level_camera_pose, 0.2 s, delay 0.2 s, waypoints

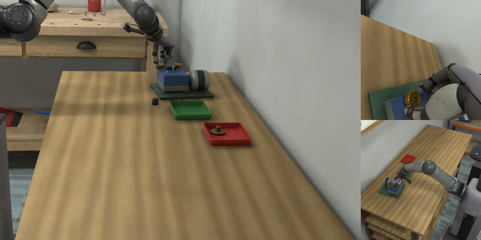R -46 460 1827, 0 100 0, 67 0 74, 10, tips 12 23 104, 13 54 105, 6 37 56, -8 34 51. Base. Camera 549, 1 34 94, 100 -4 0
R488615707500600500567500574010t500500500i500500500m500500500r500500500 B500500500

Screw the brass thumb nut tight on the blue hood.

R488615707500600500600500494000t502514496i502487496m500500499r500501497
